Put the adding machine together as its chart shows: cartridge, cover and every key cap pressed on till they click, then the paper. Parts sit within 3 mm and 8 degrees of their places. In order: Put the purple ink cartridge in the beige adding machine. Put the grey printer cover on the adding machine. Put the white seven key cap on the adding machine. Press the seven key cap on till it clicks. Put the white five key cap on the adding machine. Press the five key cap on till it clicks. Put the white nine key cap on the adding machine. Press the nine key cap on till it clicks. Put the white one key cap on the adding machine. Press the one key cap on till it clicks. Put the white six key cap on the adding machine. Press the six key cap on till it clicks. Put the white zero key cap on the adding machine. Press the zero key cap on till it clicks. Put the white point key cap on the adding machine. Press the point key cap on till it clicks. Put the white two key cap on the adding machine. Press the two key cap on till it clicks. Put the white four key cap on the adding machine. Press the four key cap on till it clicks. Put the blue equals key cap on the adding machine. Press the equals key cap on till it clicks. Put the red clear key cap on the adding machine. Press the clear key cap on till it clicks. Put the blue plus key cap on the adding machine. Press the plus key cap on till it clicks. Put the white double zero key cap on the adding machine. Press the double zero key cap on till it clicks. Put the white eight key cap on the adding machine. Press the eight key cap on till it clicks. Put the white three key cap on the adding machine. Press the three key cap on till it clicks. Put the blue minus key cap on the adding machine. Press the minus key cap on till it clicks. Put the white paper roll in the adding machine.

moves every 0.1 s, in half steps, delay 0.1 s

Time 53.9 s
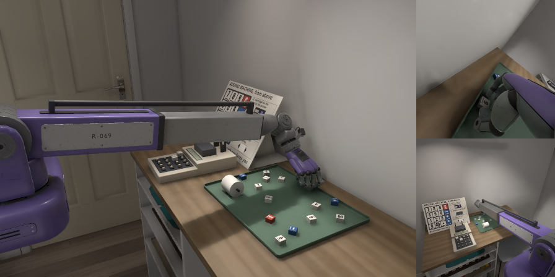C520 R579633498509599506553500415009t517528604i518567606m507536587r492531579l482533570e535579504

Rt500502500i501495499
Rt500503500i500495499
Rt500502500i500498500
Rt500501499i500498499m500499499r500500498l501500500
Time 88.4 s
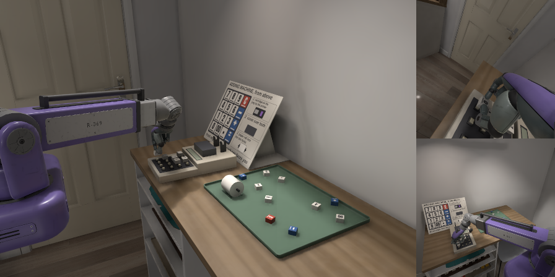C520 R447620551492600496462501593000t518533604i519562605m507532570r492528564l483531557e450566508

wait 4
R501498497
R503498497
hold
hold
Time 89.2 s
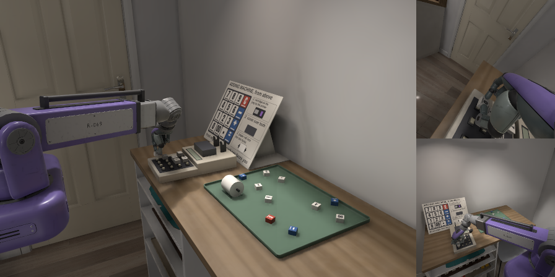C520 R447620551491600496462500593000t518533604i519562605m507532570r492528564l483531557e451567508

hold
R497506497503504497500t498502498i501493496m500501499r499501498
R494512496506506492500
R497512497506504492500
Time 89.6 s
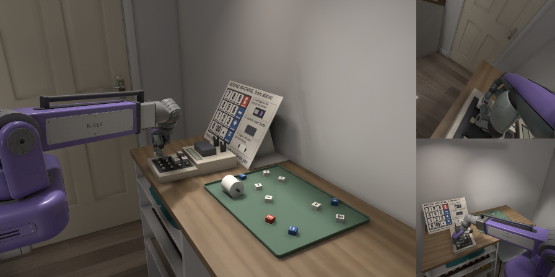C520 R447621551494600498464499593000t518533604i519562605m507533570r492529564l483531557e449568507

R499512498503502497500
R501510497
hold
R499504498
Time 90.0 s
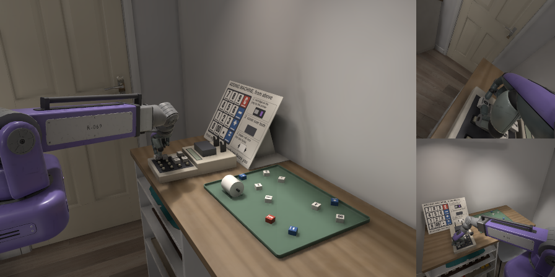C520 R447623551495600500465499594000t517532604i519562605m507533570r492529564l483531557e448569506

R499504498
hold
R501500497
hold
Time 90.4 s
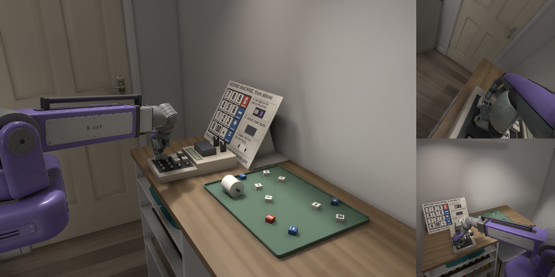C520 R447624551495600500465499594000t517532604i519561605m507533570r492529564l483531557e448570506

hold
R499498498t500501499i501497498r500500499
Rt499500500i500500501r500500501l500500501
R499496498t500499500i500501500r499500500l499500500
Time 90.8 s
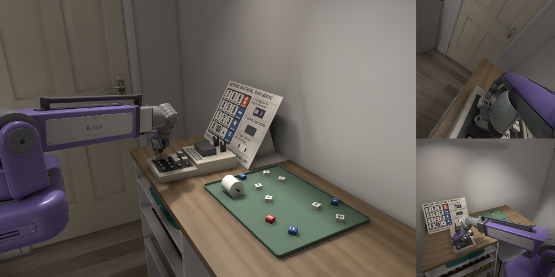C520 R447624551495600500465499594000t517532604i519562605m507533570r492529564l483531557e448570506

R501494497r500500499l500500499
R501492497t500498500i499502500m500500501r500501500l501500501
R501488497t500495500i499505500m500501508r500500503l501500506
R503488490492500496500t500492500i499508500m500502509r500501510l500500509
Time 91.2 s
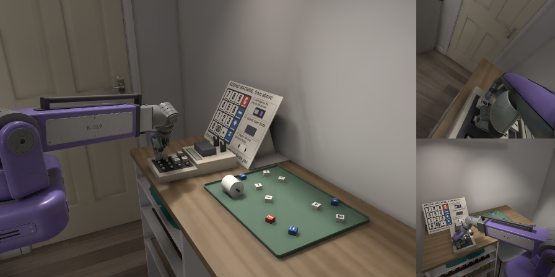C520 R447622551496600499465499594006t517528604i518565605m507533574r492529567l483531559e448569506

R504490482483500493500i499507500m500502509l500501510
R505492479480498492500t500497500m499502508r500502505l500501505
R506498481481498494500m499502507r500501503l500502504
R504516486488500496500m500502505r499501503l500501502
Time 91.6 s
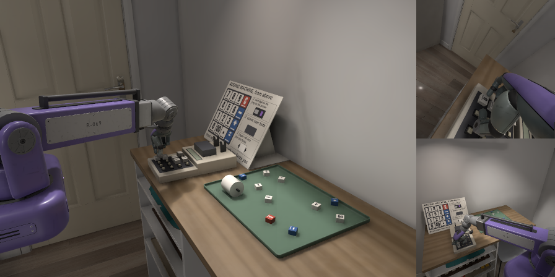C520 R448622546500599486465513593014t517524604i517571605m506536584r492531575l482532567e447565508

R502532493m500501503l500501502
R499524498l500500502
R501518496i499502503r500500501
Ri499504505
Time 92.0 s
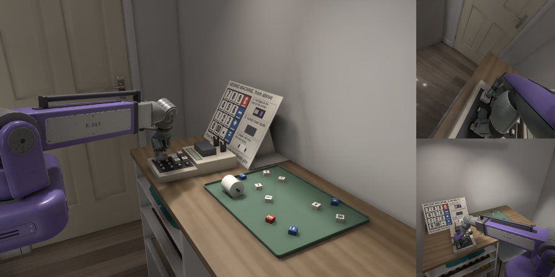C520 R448624547500599486465513593013t517524604i518568601m506536586r491531578l482532569e447567509

Rl500500501
Ri499505507l500500501
R502504493i498506507
R502484493i498507508
R512470492497506499500i498507507
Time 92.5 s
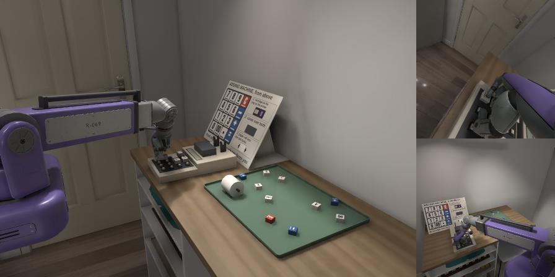C520 R448623546500599486465513593014t517524604i517571606m506536586r491531578l482532570e447566508

R531460487500518500500
R560462479501536502500i501498498
R593474468503556501500i501496496
R616488462503570501500
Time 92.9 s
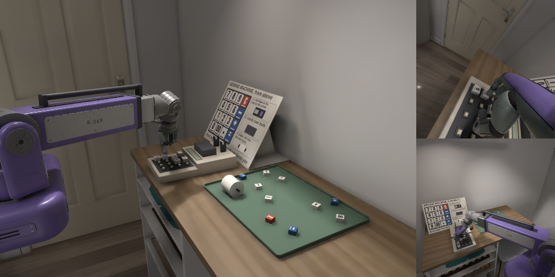C520 R460616542496599487489513599015t517524604i517573607m506536586r491531578l482532570e453561503

R621494458504574501500
R623498457504576501500
R623500457504576499500
R625500458505578496500
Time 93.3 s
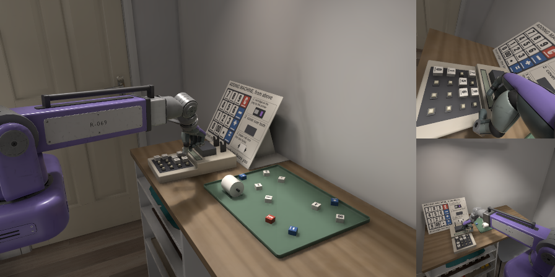C520 R485615535489599494541510591015t517524604i517572606m506536586r491531578l482532570e464561494

R625498457505578496500
R621498458502576495500
R619498459502576495500
R621498458502576495500
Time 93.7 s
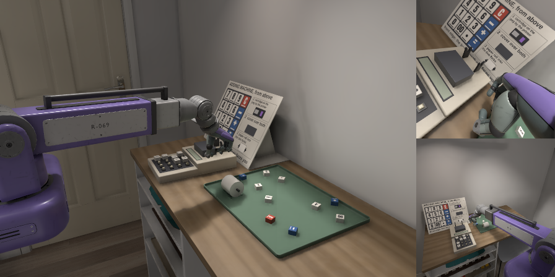C520 R513615526489599504586507550015t517524604i517572606m506536586r491531578l482532570e475561491

R623498457504576492500
R620502460502576493500
R620508460502576493500
R620524460500576494500
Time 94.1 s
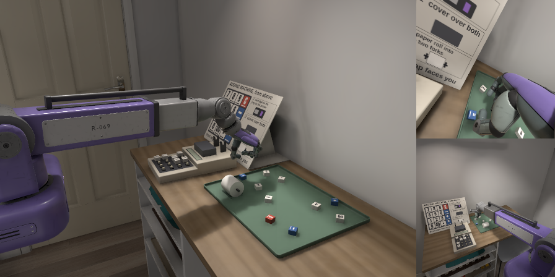C520 R535616519495599510600505506015t517524604i517572606m506536586r491531578l482532570e490563494

R619552459499576492500
R605566466499568492500
R578558475498550494500
R545538484499530496500
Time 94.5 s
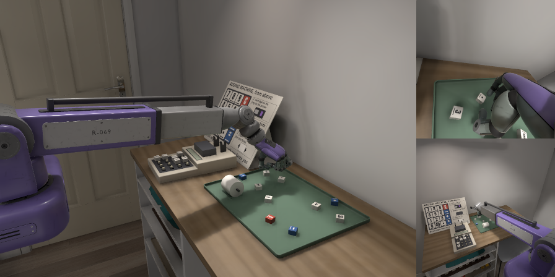C520 R558629512503599510591501458015t517524604i517572606m506536586r491531578l482532570e508574501

R518518492
R503504497499504498500
R497498499
hold
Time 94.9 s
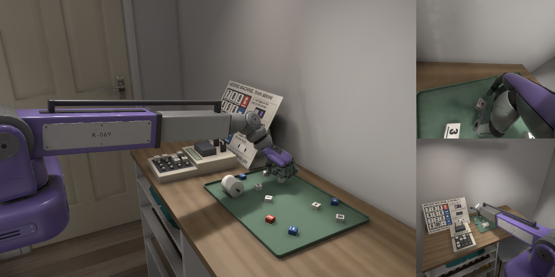C520 R559630511505599510589500455015t517524604i517572606m506536586r491531578l482532570e510576502

hold
R499498498
R499504498500498500500t500502500i500496500
R500514500t500504499i501495499
R501516502500498500500i501495499
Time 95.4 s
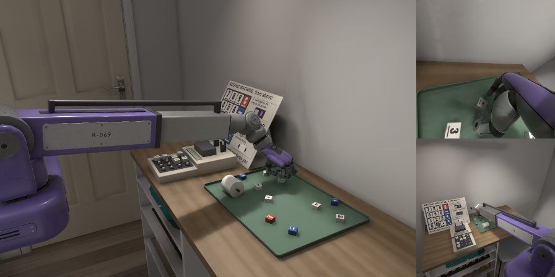C520 R559632511504599509590500456012t517526604i517569606m506536586r491531578l482532570e510577502

R500508500t500503500i501495499
Rt500503500i500495499
Ri500495499
R499498498t500503500i500496500
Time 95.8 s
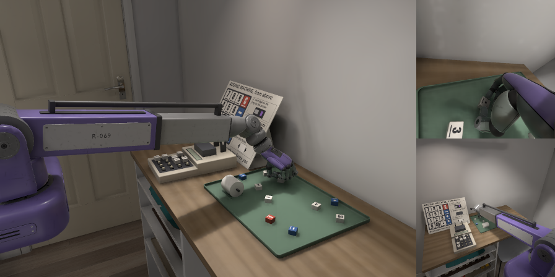C520 R560633512504599509590500456005t517530604i518563604m506536586r491531578l482532570e510579502

Rt500503500i500496499
Rt500501499i500499499r500500499
Rt501502498i501497498m500499496r500499496l501500498
Rm500498496l502499496
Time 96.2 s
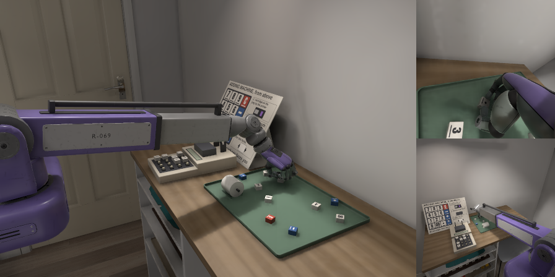C520 R560633512504599509590500456003t517530604i518562604m506536585r491531577l482532569e510579502

Rt501504498i501495498m500498496r500499496
R499494498t500503499m500498496r500499496l501499496
R499486498m500499496r500499496l501499496
R489474500500492500500t499503498m500499496r500499496
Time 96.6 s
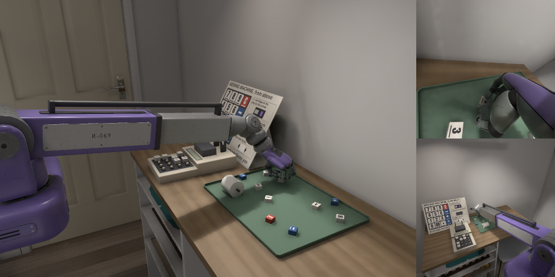C520 R560632512504599509590500456001t518532604i519561604m506534580r491529573l483531564e510578502

R470460504502480499500m500499496r500499496l501500497
R440446510502462499500m500499496r500499496l501500497
R411434518502444499500i501494497m500499496r500499496l501500497
R392440523504430501500m500499496r500499496
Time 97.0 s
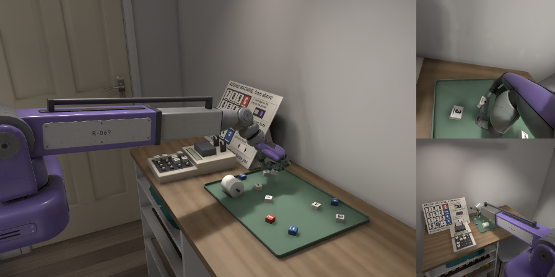C520 R548622514502599511598500481000t518532604i519562605m506533575r492528569l483530559e498569497

R383462524504426501500m500500496r500500496l500501498
R383482524504424501500
R384494526505422502500
R384498526505422502500m500500498r500501497
